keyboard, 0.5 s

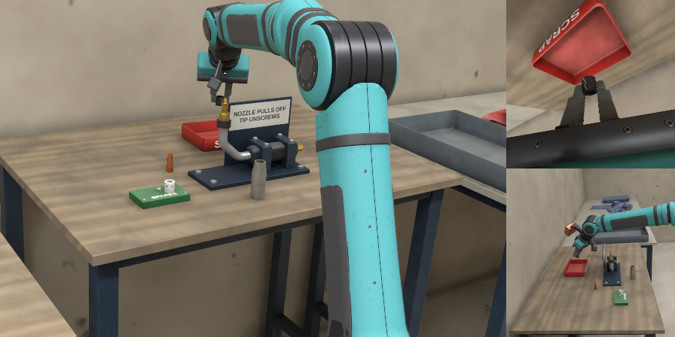R -44 435 1625, -4 83 56, -100 0 -7, 18. Camera 1392, 3 35 94, 100 -7 0

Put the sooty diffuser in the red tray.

> a2 f69 w23 e2 x6
